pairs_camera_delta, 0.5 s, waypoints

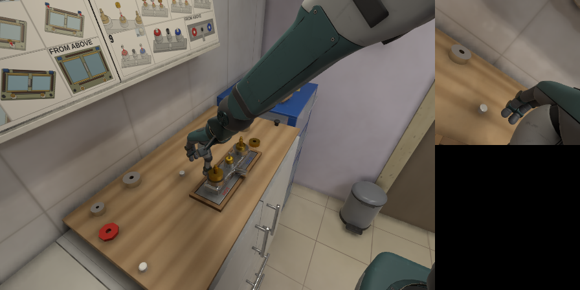R -47 50 638, 0 79 62, -64 -47 60, 54, tips 26 13 124, 24 82 125, 7 82 125. Base. Camera 553, -2 -80 -61

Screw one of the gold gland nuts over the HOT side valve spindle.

position x=+33 y=+2 z=+0 rotation rx=+0.0 ry=+1.9 rz=+1.4 grip=+4 thumb thumb_x=-18 thumb_y=-5 thumb_z=+0 index index_x=+0 index_y=+0 index_z=+0 middle middle_x=+0 middle_y=+0 middle_z=+0 | base forward=+0 left=+0 turn_left=-0.2
